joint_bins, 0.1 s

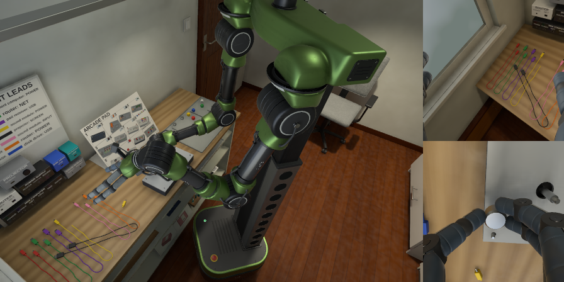R joints -8 -5 85 -32 -52 -127, 468 -212 86, -1 0 -100, -85 52 1, 14, tips 0 -17 145, 12 10 146, -12 19 146. L joints 0 8 133 34 -98 69, 597 166 522, 85 5 -53, -16 -93 -34, 126, tips 0 75 145, 12 -75 147, -12 -74 146. Torso joints 825. Base. Camera 421 667 1184, -22 -66 -72, -97 24 7

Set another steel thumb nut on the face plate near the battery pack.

127 131 126 142 135 105 0 128 128 128 128 128 128 128 128 128 128 128 128 128 128 128 255 128 128 128 128 128 128 128 128 128 128 128 128 128
